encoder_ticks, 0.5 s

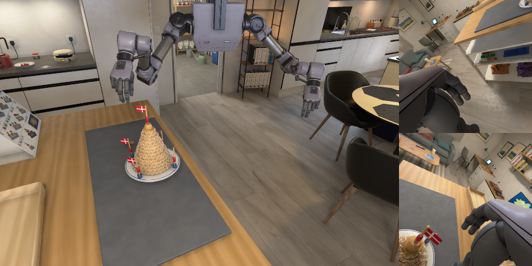R joints 35 32 103 25 -98 13, 580 -453 1206, 4 -2 -100, 99 -17 4, 60, tips 15 9 125, 24 84 126, 5 84 125, -11 40 66, -27 38 59. L joints -1 47 115 54 -69 -7, 470 399 1035, 0 0 -100, -91 42 0, 42, tips 15 -19 124, 23 -76 125, 5 -75 125, -11 -40 66, -27 -38 59. Torso joints 663. Base. Camera 1497 -276 1583, -84 10 -53, 12 99 1
2447,2409,3216,2334,936,2192,60,15,9,125,24,84,126,5,84,125,-11,40,66,-27,38,59,2037,2579,3355,2657,1261,1971,42,15,-19,124,23,-76,125,5,-75,125,-11,-40,66,-27,-38,59,663,0,0,2048

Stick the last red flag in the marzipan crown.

2396,2634,3150,2581,1041,2174,60,15,9,125,24,84,126,5,85,125,-12,40,66,-27,38,59,2038,2579,3355,2656,1260,1971,42,15,-18,124,24,-76,125,5,-75,125,-11,-40,66,-27,-37,58,663,0,0,2048
